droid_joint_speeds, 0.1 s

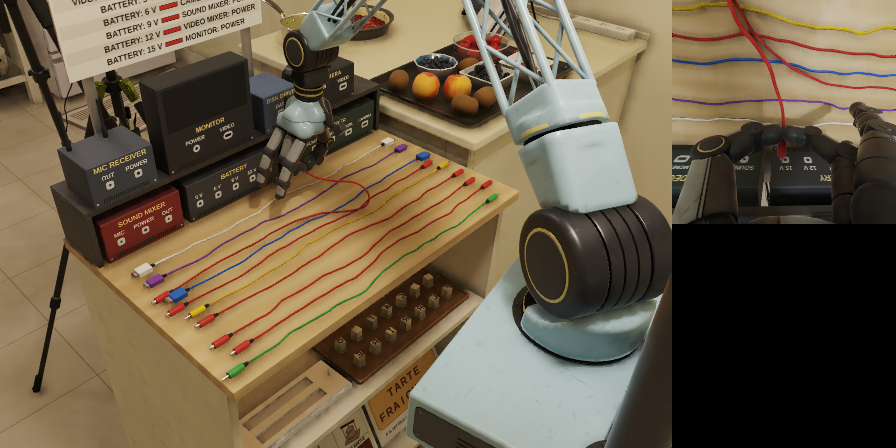R joints 37 44 18 96 -14 40 -94, 731 -274 83, 8 4 -100, 14 99 5, 0, tips 0 -13 158, 30 94 177, 0 8 161, -30 96 176. Torso joints 493. Camera -56 687 832, 48 -65 -59, -81 -59 0

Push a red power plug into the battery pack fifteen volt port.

[-0.11, 0.21, -0.05, -0.16, -0.04, -0.06, 0.08, 1.00, 0.000, 0.000, 0.000, 0.000, 0.000, 0.000, 0.000, -0.010, -0.010, 0.000, 0.000, 0.000, 0.001]
